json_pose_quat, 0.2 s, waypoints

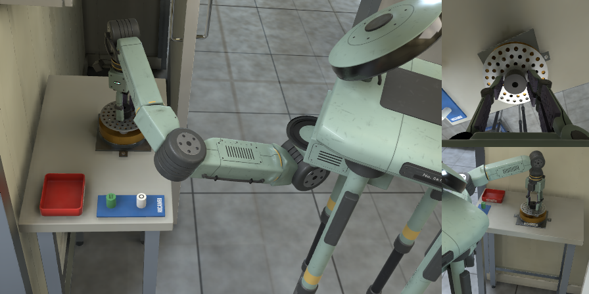R 743 -3 942, 0 0 -100, 7 -100 0, 47. Camera 204 1013 1919, 17 -70 -69, -93 -34 12
{"arm": {"position": [0.743, -0.003, 0.942], "rotation": [0.000, 0.999, 0.035, -0.002], "gripper": 0.047}}

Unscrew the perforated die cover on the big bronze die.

{"arm": {"rotation": [0.000, 0.973, -0.229, 0.002]}}
